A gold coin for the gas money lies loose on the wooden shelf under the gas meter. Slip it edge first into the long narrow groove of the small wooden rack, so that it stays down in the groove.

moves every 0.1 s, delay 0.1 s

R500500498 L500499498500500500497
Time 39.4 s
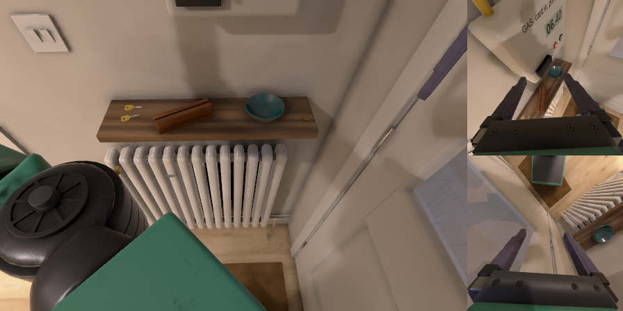C553 R569550303500600500427500569080e574508230 L471521347559560553559512420080e409545287

L507508498500500498500
L518522498499501494494
L527533498498502491500
L531539498497502490496
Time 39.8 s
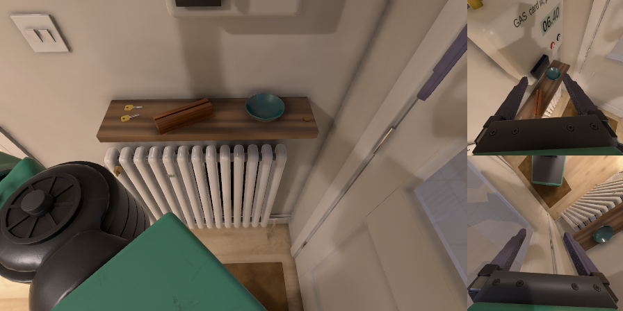C553 R569550303500600500427500569080e574508231 L475526347562559553559509420074e408548285

L533541498497501490500
L534542499497501491496
L535541500497501492500
L535541502496500493496
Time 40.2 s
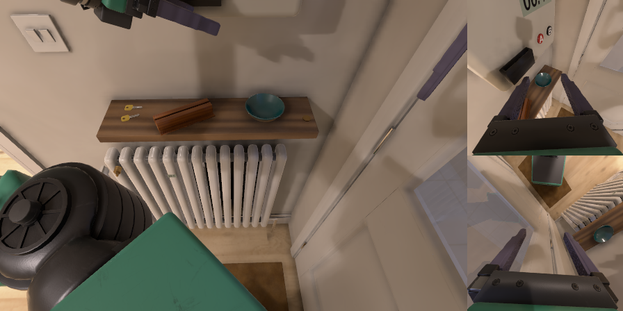C553 R569550303500600500427500569080e574508231 L490545348571551549558496419066e406556278

L534541503496499494500
L534541504496499495496e501500508
L535541506496498497500e503496519
L535540507496498498500
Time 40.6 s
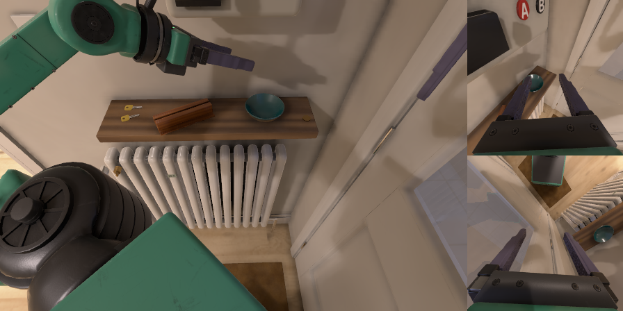C553 R569550303500600500427500569080e574508231 L505562350575547547558486420058e407557278

L536540508496497499500
L536539510495495501500
L536539511495494503500
L537538513495494504497
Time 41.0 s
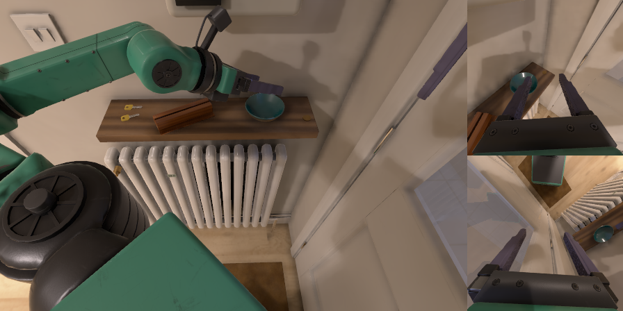C553 R569550303500600500427500569080e574508231 L520579354573550547562481424058e411552292

L537536516495492506497
L536535518495490509497
L536532520496489511500
L535530521496488512500e560501541
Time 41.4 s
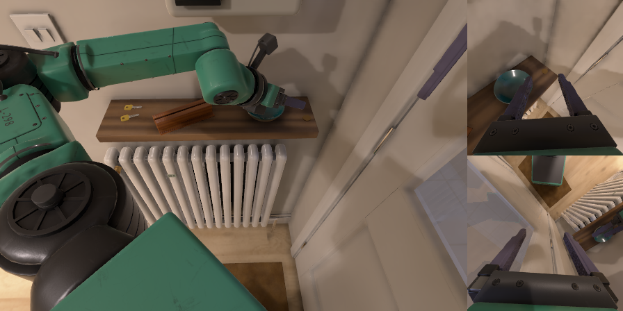C553 R569550303500600500427500569080e574508230 L535595361562561550572482433055e426551313

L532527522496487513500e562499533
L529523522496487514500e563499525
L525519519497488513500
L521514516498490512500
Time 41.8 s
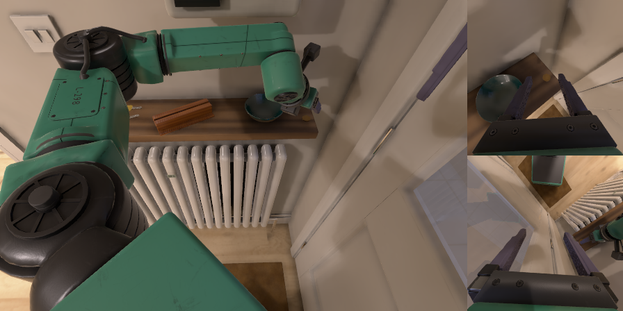C553 R569550302500600500427500569080e573508230 L548606370540574554585493447055e450552327

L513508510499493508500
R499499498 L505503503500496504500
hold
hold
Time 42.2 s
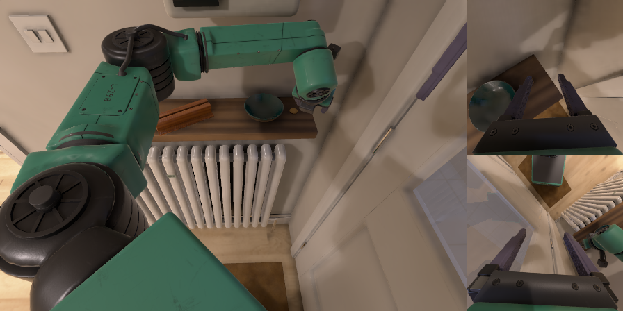C553 R568550303500600500427500569080e573508230 L553610374528578556589500455055e465552330

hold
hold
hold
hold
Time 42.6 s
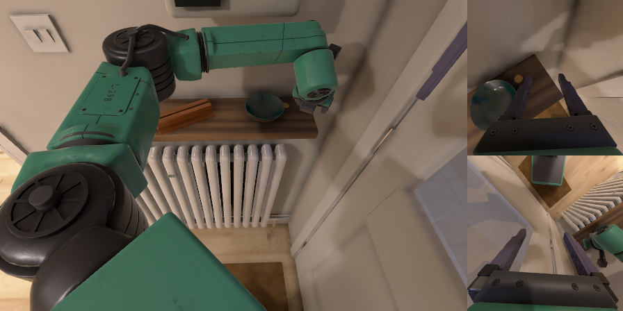C553 R569550303500600500427500569080e573508230 L553610374528578556589500455055e466552330

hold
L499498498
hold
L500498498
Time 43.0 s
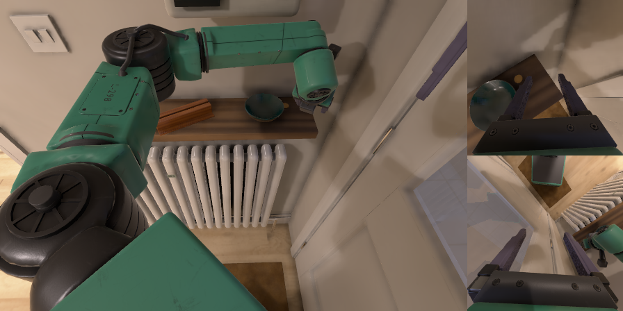C553 R568550303500600500427500569080e573508230 L553609374528578556589500455055e466552330

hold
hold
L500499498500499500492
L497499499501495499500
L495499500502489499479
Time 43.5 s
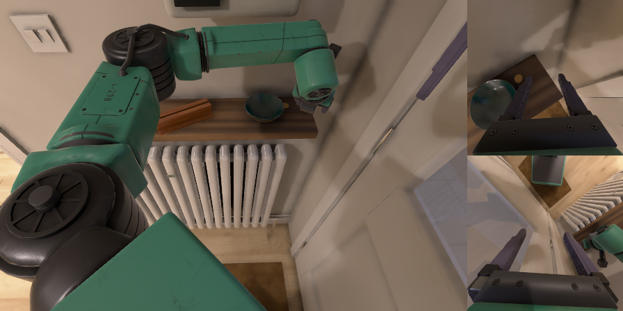C553 R569550303500600500427500569080e573508230 L553609374527578557590500456048e466552330

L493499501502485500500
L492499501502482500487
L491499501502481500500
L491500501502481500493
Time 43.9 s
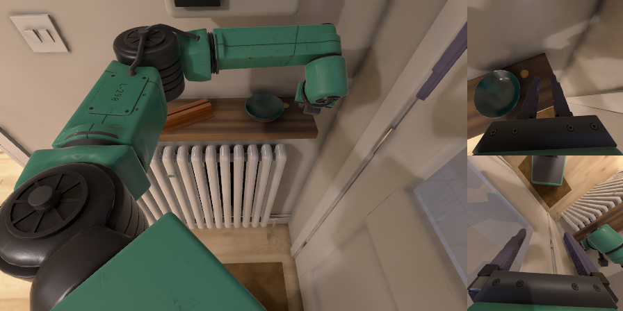C553 R569550303500600500427500569080e573508230 L550609375514576563597500478021e469552330

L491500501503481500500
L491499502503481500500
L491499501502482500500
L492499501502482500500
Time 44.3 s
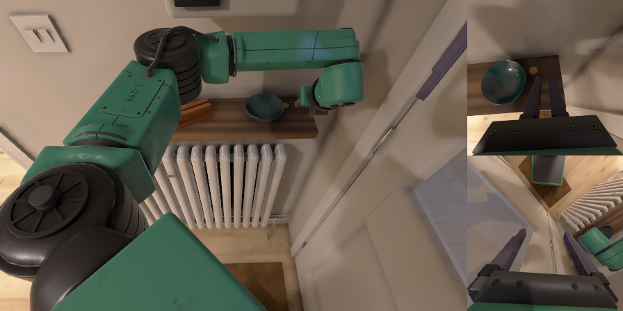C553 R568550303500600500427500569080e573508230 L546609376496574567600500505014e476552329

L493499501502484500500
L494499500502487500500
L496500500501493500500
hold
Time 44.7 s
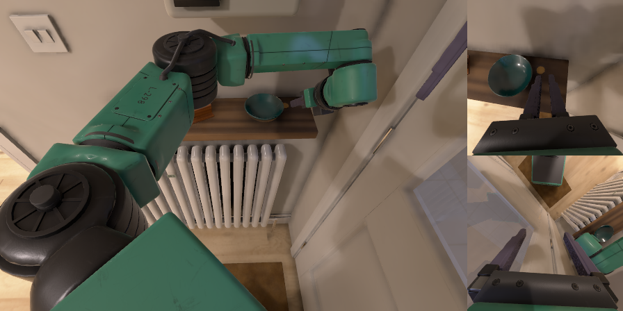C553 R568550303500600500427500569080e573508230 L543609377482572567596500526014e483553328

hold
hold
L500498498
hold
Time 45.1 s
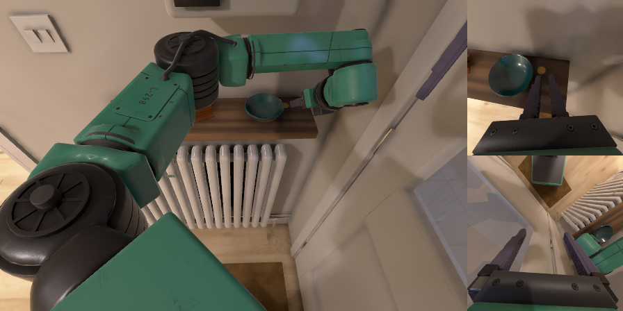C553 R568550303500600500427500569080e573508230 L543610377482572567596500527014e483553328

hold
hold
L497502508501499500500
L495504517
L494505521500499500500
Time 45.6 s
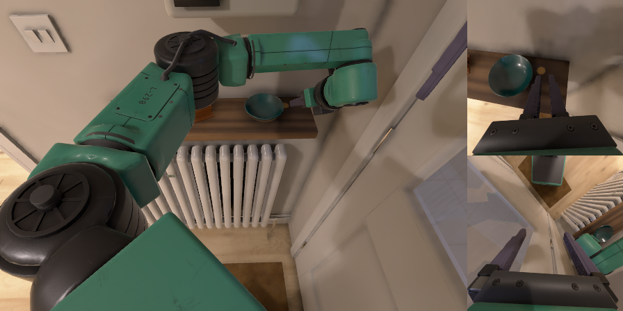C553 R568550303500600500427500569080e573508230 L542610379481572567596500527014e483553328

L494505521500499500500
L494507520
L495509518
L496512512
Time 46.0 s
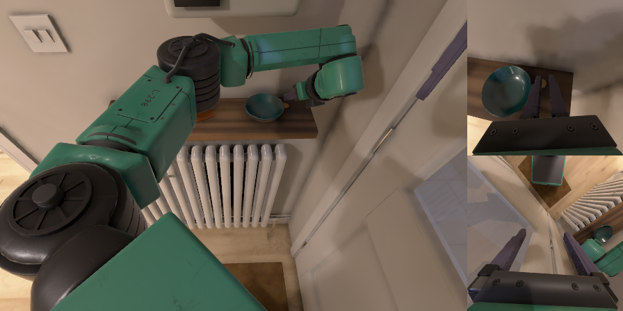C553 R568550303500600500427500569080e573508230 L540613388480572566596500529014e484554327

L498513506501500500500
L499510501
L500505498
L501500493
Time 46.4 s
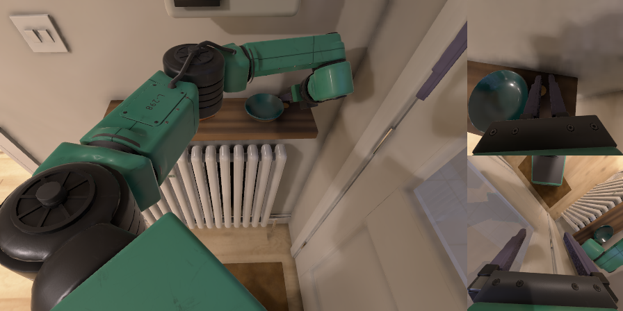C553 R568550303500600500427500569080e573508230 L539618392480572567596500529014e485557327

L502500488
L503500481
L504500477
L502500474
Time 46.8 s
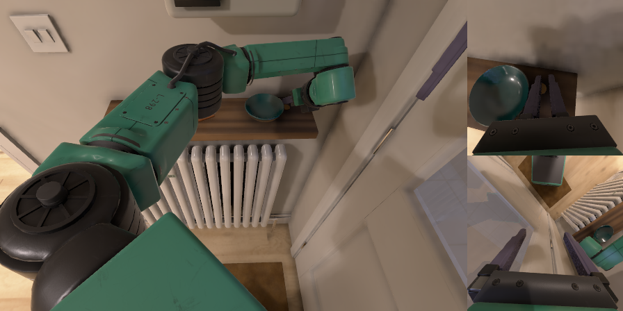C553 R568550303500600500427500569080e573508230 L540618389480571567596500528014e485557327

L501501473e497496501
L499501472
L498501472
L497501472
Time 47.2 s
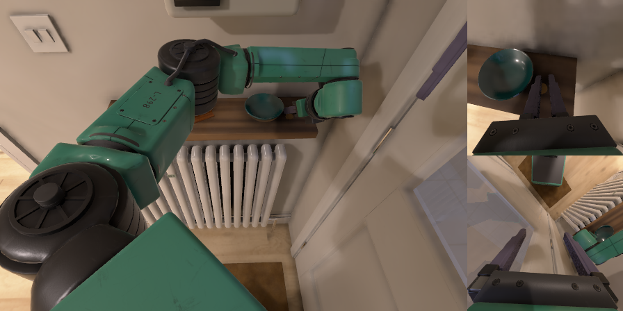C553 R568550303500600500427500569080e573508230 L540618378481571568596499528014e483555328

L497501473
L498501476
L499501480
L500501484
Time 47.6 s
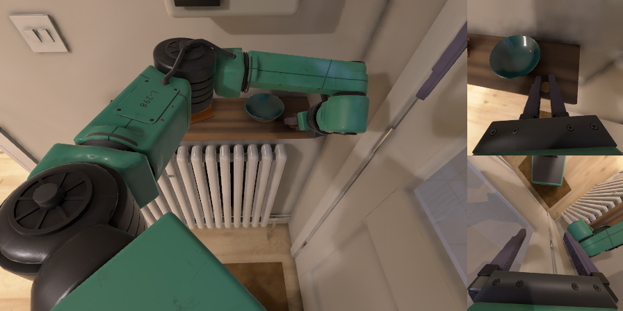C553 R568550303500600500427500569080e573508230 L539618369481571568596499528014e482555328

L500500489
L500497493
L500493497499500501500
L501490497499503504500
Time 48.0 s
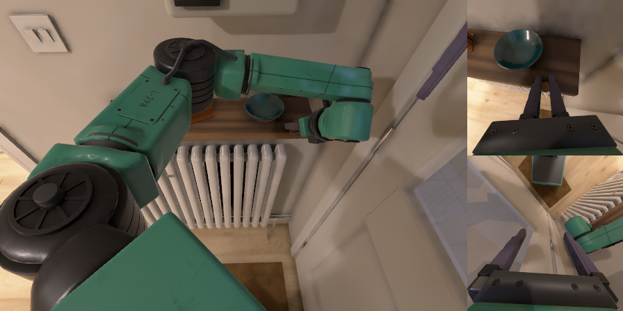C553 R568550303500600500427500569080e573508230 L539618365480571567596500528014e482555328

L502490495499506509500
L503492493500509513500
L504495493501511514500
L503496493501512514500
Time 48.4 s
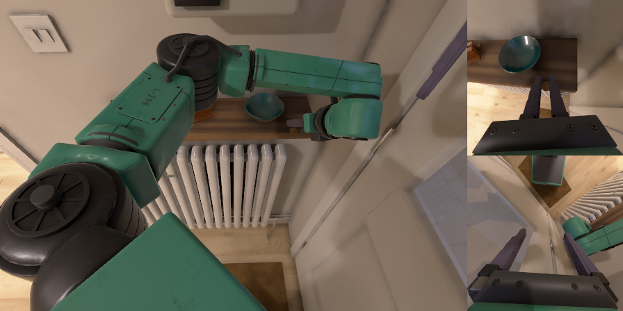C553 R568550303500600500427500569080e573508230 L540614363478569568597511521014e484553328

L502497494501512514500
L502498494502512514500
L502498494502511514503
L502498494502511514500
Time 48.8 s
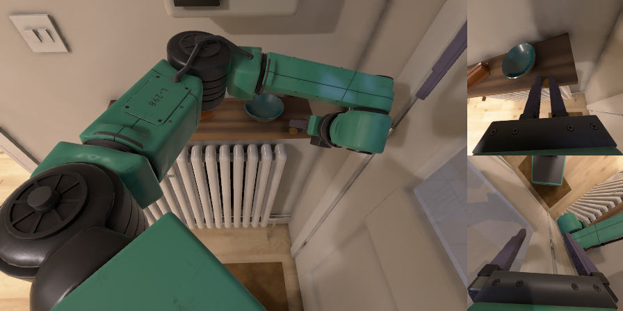C553 R568550303500600500427500569080e573508230 L541613361476563574595531504014e487552327

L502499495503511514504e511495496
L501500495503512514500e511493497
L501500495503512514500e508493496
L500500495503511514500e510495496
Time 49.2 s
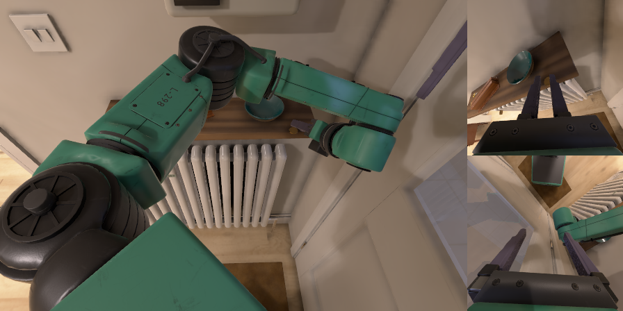C553 R568550303500600500427500569080e573508230 L542613360477556580586550490018e491550325

L500500495503511514504
L501500495504511514500
L500501495504511514500
L500502495504511514500
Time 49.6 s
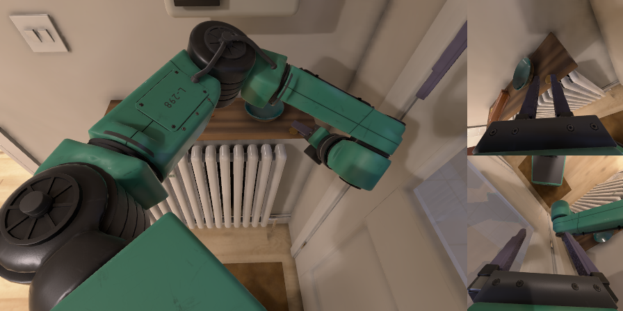C553 R568550303500600500427500569080e573508230 L542614358480547586571568480022e494548324

L500502496504511514500
L499502496504511514500
L499502496504511514503
L499502496505511514500
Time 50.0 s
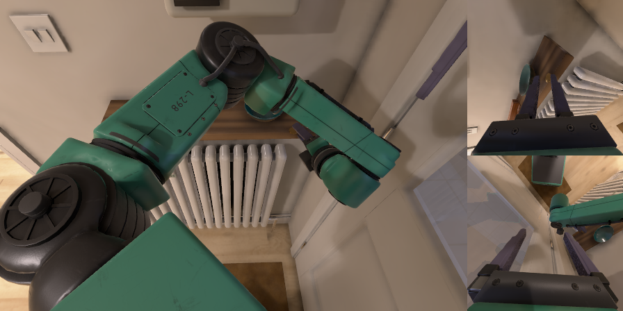C553 R568550303500600500427500569080e573508230 L542615357486538591551582474022e497548323

L499503496505510514500
L499503496505510515500
L499503496505510515500
L499503496505510514500
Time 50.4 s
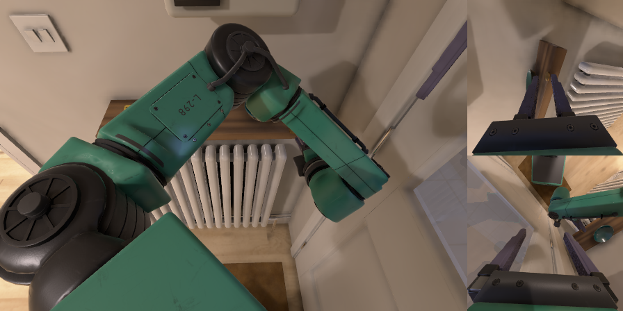C553 R568550303500600500427500569080e573508230 L541616356493529595528592474025e499548321

L498504497505510514500
L498504497504509513500
L499503497504507510500
L499501498502504506500
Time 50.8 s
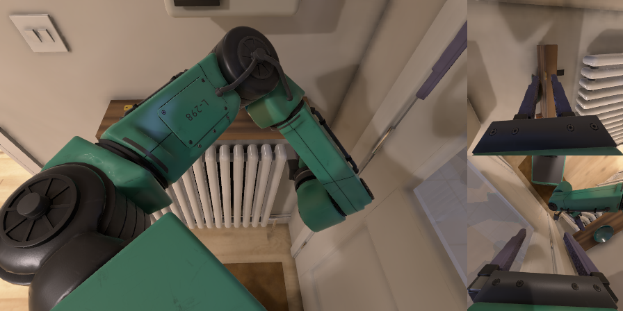C553 R568550303500600500427500569080e573508231 L541618355502522598505597478025e501548320

hold
hold
hold
L500499504501500499493
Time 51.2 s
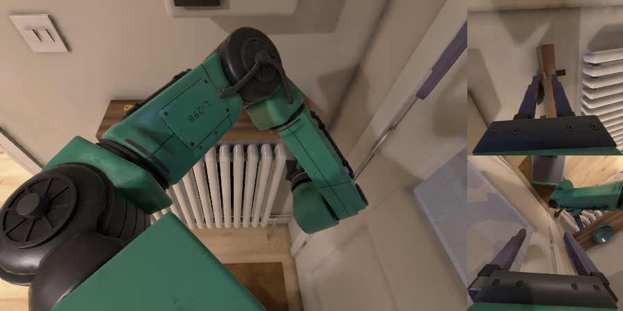C553 R568550303500600500427500569080e573508231 L541618355504520598499598480025e502548320

L500499508
L499499508
L499499506
L500499504
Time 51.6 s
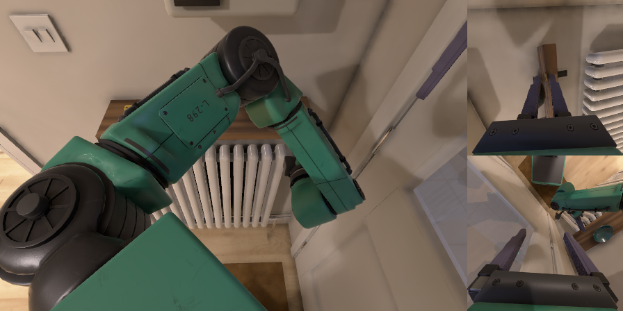C553 R568550303500600500427500569080e573508230 L540618358504519598500598481018e501548320

L500499502
hold
hold
L500499499500500500482
hold
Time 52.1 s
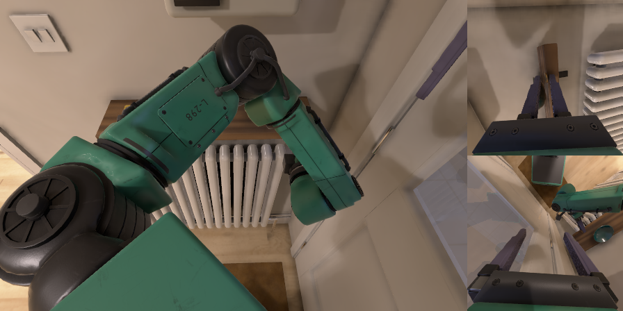C553 R568550303500600500427500569080e573508231 L540618359504520598500598480018e500548321

hold
L500499498
L499498498
L497489496498499499500
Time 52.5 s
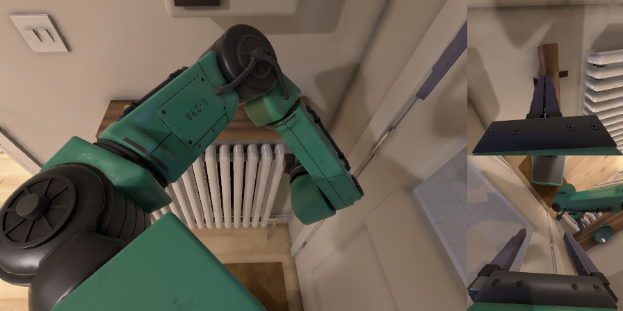C553 R568550303500600500427500569080e573508230 L540618359505520598500598480001e500548321

L492480495495498498500
L484476496490497496500
L476477497485495495500
L472479498483494493500
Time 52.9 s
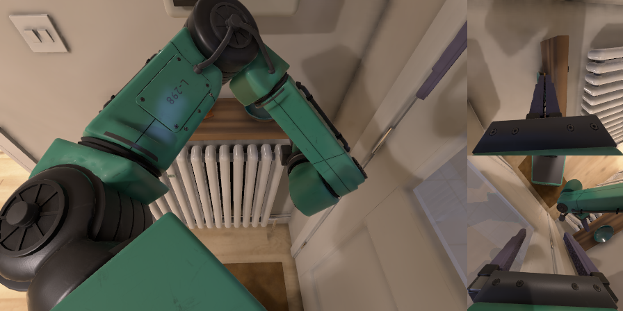C553 R568550303500600500427500569080e573508231 L535611358503530595504595470001e494540323

L470482500483494493500
L468484500483494492500
L468486500483495492500e429502502
L467488501484495492500e424520498
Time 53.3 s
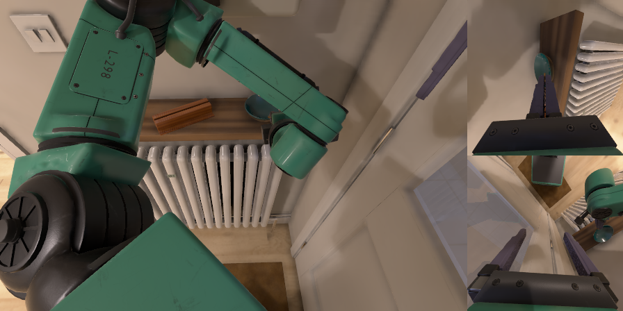C553 R568550303500600500427500569080e573508230 L523603358500553585518583448001e470531326

L465490503484495492500e424532490
L462493505484495491500e430537480
L461495505484496491500
L461497505484497491500
